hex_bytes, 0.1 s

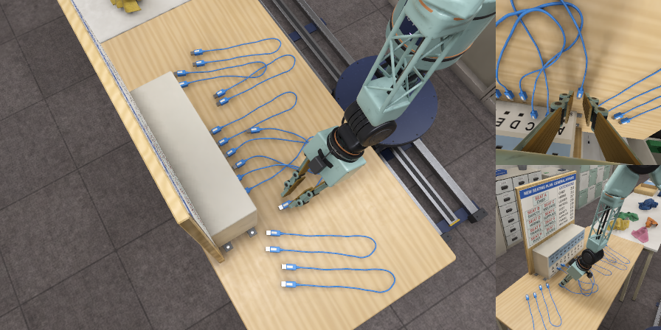R 104 1038 274, -42 87 -26, 53 0 -85, 26. Camera 1093, -2 94 33, 100 2 0

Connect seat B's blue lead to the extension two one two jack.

81D812842815801830DA6
